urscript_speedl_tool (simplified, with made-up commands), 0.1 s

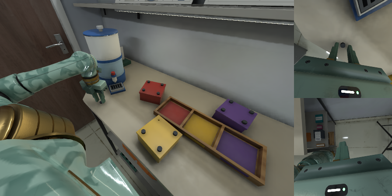R 516 290 -302, 27 86 43, 84 1 -54, 0. L -252 390 404, 0 100 0, 96 0 -28, 28. Base. Head 42 43. Camera 413, 0 68 73, 100 0 0

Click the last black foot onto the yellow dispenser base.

right: speedl(in_tool([0.000, 0.000, 0.000, 0.00, 0.00, 0.00]), a=5)
right: rq_move(255)
left: speedl(in_tool([0.000, -0.007, 0.020, 0.00, 0.00, 0.00]), a=5)
left: rq_move(190)
set_base([0.000, 0.000, 0.00])
set_head([0.00, 0.00])
